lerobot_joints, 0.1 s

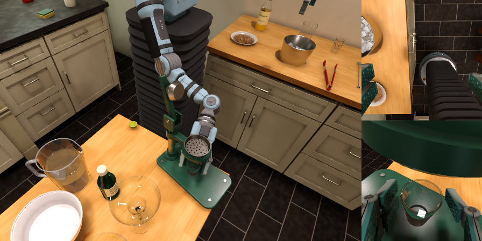R joints 31 17 53 -51 -65 75, 495 -546 58, 24 -88 -42, -94 -32 13, 68. L joints 101 0 13 0 -114 0, 551 212 354, 0 0 -100, 0 -100 0, 120. Torso joints 490. Camera 644 -900 702, -34 58 -74, 83 56 5
{"right_j1.pos": 30.9, "right_j2.pos": 16.6, "right_j3.pos": 52.9, "right_j4.pos": -50.7, "right_j5.pos": -65.0, "right_j6.pos": 75.3, "right_grip.pos": 57, "left_j1.pos": 101.2, "left_j2.pos": 0.0, "left_j3.pos": 12.8, "left_j4.pos": 0.0, "left_j5.pos": -114.2, "left_j6.pos": 0.0, "left_grip.pos": 100, "t1.pos": 490.1}

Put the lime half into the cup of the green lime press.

{"right_j1.pos": 26.4, "right_j2.pos": 13.9, "right_j3.pos": 63.2, "right_j4.pos": -50.9, "right_j5.pos": -70.5, "right_j6.pos": 72.1, "right_grip.pos": 57, "left_j1.pos": 100.1, "left_j2.pos": 0.1, "left_j3.pos": 15.4, "left_j4.pos": 0.0, "left_j5.pos": -115.6, "left_j6.pos": -0.1, "left_grip.pos": 100, "t1.pos": 490.1}
